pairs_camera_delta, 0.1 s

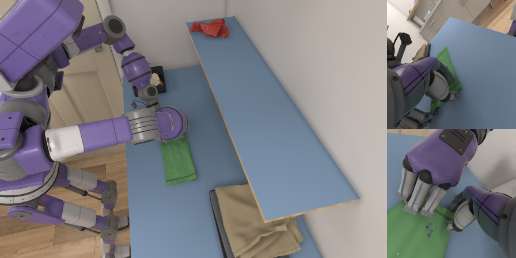R -56 19 1200, 20 59 78, -22 -75 62, 30, tips 15 24 124, 21 69 125, 4 69 125, -13 70 122. L -143 41 1183, 24 62 74, -24 -70 67, 30, tips 14 -24 125, 21 -69 125, 4 -69 125, -12 -70 122. Base. Camera 1700, -3 -65 -76

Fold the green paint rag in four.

R: position x=+0 y=+2 z=+2 rotation rx=-0.1 ry=-0.1 rz=+0.0 thumb thumb_x=+0 thumb_y=+1 thumb_z=+1 index index_x=+0 index_y=+1 index_z=+0 ring ring_x=+0 ring_y=+0 ring_z=+0 | L: position x=+1 y=+3 z=+4 rotation rx=-0.3 ry=+0.0 rz=+0.1 grip=-2 thumb thumb_x=+2 thumb_y=-1 thumb_z=+0 index index_x=+0 index_y=+3 index_z=+0 middle middle_x=+0 middle_y=+2 middle_z=+0 ring ring_x=+0 ring_y=+1 ring_z=+0 | base forward=+0 left=+0 turn_left=+0.0
